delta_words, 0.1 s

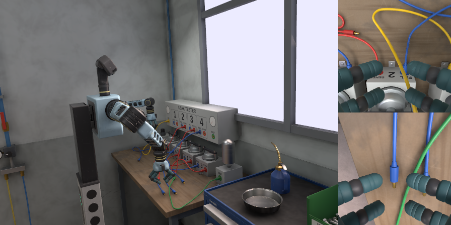R -82 618 1314, 0 100 0, 95 0 31, 23, tips 19 -20 109, 19 20 109, -19 19 109, -19 -20 109. L -170 472 1973, 0 100 0, -44 0 90, 24, tips 19 20 109, 19 -20 109, -19 -19 109, -19 20 110. Base. Camera 674, -1 17 99, 100 7 0

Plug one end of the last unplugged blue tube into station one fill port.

R left 2 down 1 away 1 cw 1 open 1t500500500i500500500m500500500r500500500 L right 0 close 1t500500500i500500500m500499500r500500500 B500500500
